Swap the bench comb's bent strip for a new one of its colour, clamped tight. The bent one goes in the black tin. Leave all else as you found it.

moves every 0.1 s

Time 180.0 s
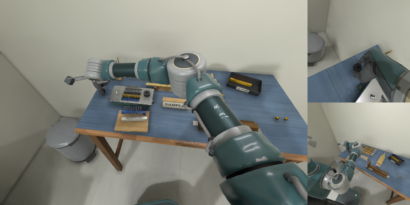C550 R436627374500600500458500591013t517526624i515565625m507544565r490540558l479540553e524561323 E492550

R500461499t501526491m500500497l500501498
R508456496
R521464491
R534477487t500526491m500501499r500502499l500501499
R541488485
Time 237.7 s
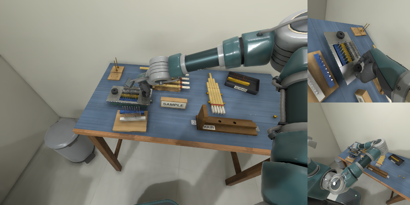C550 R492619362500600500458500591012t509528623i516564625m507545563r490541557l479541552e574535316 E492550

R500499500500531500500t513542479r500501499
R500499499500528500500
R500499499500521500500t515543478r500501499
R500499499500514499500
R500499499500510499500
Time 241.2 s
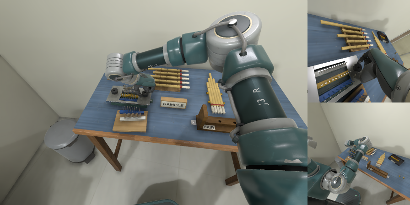C550 R492619362500600500582500557018t514524624i515569625m507545563r490543556l478542551e544540323 E492550

Ri500506500m499499506r500498506l500498505
R500500499i500502500m499500506r500499504l500499504
R500500499500499500500t500500501i500499500m499500506r500499506l501499506
R500500499500483500500m500499505r500499505
R499499499500463500500m500499504r500499505l501499504
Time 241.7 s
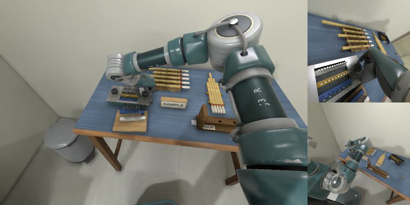C550 R492619362500600500577500563023t515521624i515573625m506544572r490541563l479539557e546539323 E492550

R500499499500450500500m500500502r500500502l500500502
R500499499500447500500r500500501
R500499499501446500500m500500501e544493489
R499499499501446500500
R499499498501446500500
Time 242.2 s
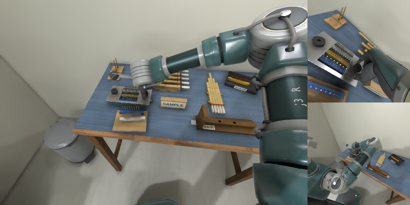C550 R491619362500600500498500600022t515521625i515573625m506543574r490540566l479539559e566535319 E492550

R500500499500447500500
R500499499500454500500e524495489
R500499500500464501500e509490493
R498499500500470501500
R499499500501474501500
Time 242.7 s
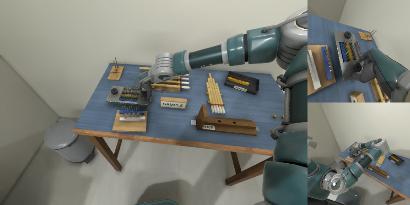C550 R491619362500600499431501572022t515521625i515573625m506543574r490540566l479539559e576533314 E492550

R500499500501483500500
hold
R499500499500498500500
Rt500504500i499498500
Rt500506500i499496500
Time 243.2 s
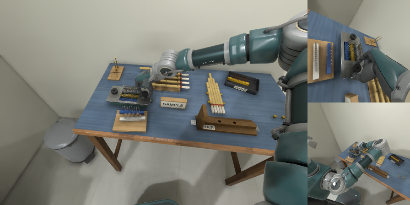C550 R491619362500600500420500560021t515521625i515572625m506543574r490540566l479539559e577534314 E492550

Rt500506500i500495500
Rt500501500i500495500
Ri500495500
Ri500495500
Rt501511498i501492498
Rt503530490i504476491m500500498r500500498l500500498
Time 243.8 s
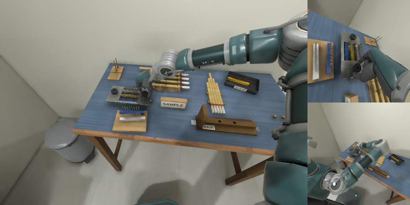C550 R491619362500600500420500560016t515524625i515566626m506543574r490540566l479539559e577534314 E492550

Rt505545480i507462480m500500497r500500497
Rt506548475i509458475m500500497l501500497
Ri509457475m500500497r500500497
Rm500500497r500500497l501501498
Rm500500497l501501498
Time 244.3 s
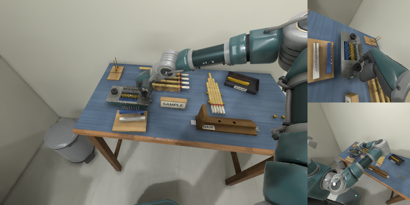C550 R492619362500600500420500561012t516528624i515566625m506544570r490540562l479540556e577534314 E492550

Rt505545476m500500497r500500497l500500498
Rm500500497l500500498
Rm500500497r500501497l500500498
R498499499500506500500
R498499499500517500500m500500497l500501498e501504501
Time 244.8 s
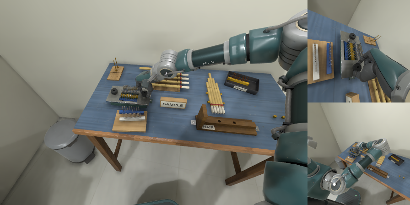C550 R492619362500600500424500565011t515528624i515566625m506544565r491541558l479540553e576533314 E492550

R498499499500526500500m500501498r499501499e502514503
R498499499500530500500
R499499500500531500500
R499499501501531500500t513544477m500501499r500501499l500501499
R500499501501531500500
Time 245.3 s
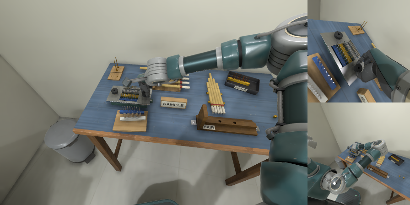C550 R491619362499600500465499594010t504530623i517564624m506545563r490542556l478542551e575537316 E492550

R501499501500531500500t519544477r500501499
R501498501500526499500
R501498500500519499500t521544476
R501499500500514499500
R501499500500512499500t522545476r500501500
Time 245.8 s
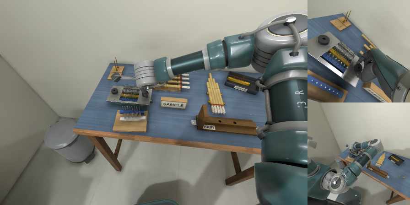C550 R491619362499600501500499600010t505530623i517565625m506545562r490542556l478542551e567538319 E492550

R501499500500511499500
R501499500500510499500t522545475i507458476
R501499499499510500500
R501499499499511500500t522546475
R500499499500511499500
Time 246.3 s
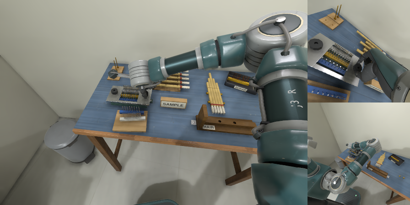C550 R492619362499600500517500599011t510529624i517565625m506545562r490543556l478542551e564538320 E492550

R500499499500511499500
R499499499500511500500t518546474i508458477
R499499500500511500500
R499499500500510500500
R499499499500510500500
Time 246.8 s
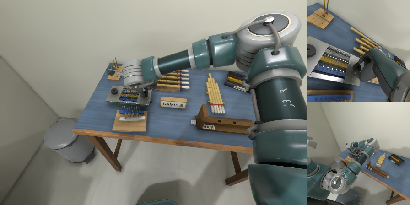C550 R492619362500600500534500594012t518528624i515565625m506545562r490543556l478542551e559539321 E492550

R498499500500511500500t511546475i510459478
R498499500500511500500
R498499500500511500500
R498499500500510500500t509545475
R498499500500515500500
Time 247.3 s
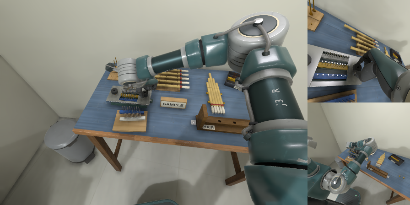C550 R492619362500600500549500587012t517528624i515566625m506545562r490543556l478542551e555539322 E492550

R499499499500499500500
hold
hold
hold
Rt509545475i510458477
R499499499500502500500
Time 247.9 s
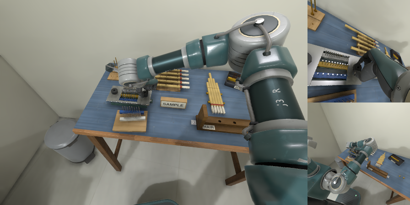C550 R492619362500600500547500588012t518529624i515566625m506545562r490543556l478542551e555539322 E492550

R499499499500508500500
R499499499500515500500
R499499499500519500500
R500499499500521500500
R500499499500521500500
